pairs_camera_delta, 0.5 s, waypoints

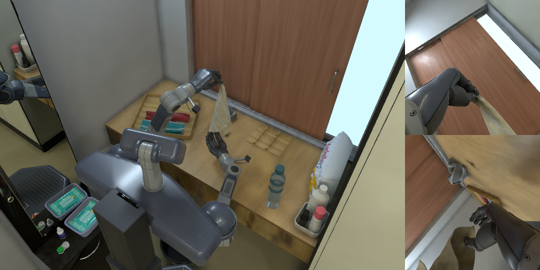R 64 -16 1778, -32 -95 -2, -21 5 98, 40, tips 15 19 124, 21 74 125, 4 74 125, -13 75 121, -28 77 109. L 71 -222 1495, 68 -4 73, -38 83 40, 0, tips 10 -46 123, 22 -46 124, 3 -53 128, -13 -47 122, -27 -49 110. Base. Camera 2235, -1 -70 -72

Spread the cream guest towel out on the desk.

R: position x=-3 y=-16 z=-5 rotation rx=-0.1 ry=+0.0 rz=+0.0 grip=-8 thumb thumb_x=+0 thumb_y=+3 thumb_z=+0 index index_x=+0 index_y=-3 index_z=+0 middle middle_x=+0 middle_y=-3 middle_z=+0 ring ring_x=+0 ring_y=-4 ring_z=+0 little little_x=+0 little_y=-3 little_z=+0 | L: position x=+0 y=+0 z=+0 thumb thumb_x=+8 thumb_y=-23 thumb_z=-11 index index_x=-3 index_y=+12 index_z=-5 middle middle_x=+2 middle_y=+12 middle_z=-7 ring ring_x=+0 ring_y=+0 ring_z=+0 little little_x=+0 little_y=+0 little_z=+0 | base forward=+0 left=+0 turn_left=+0.0
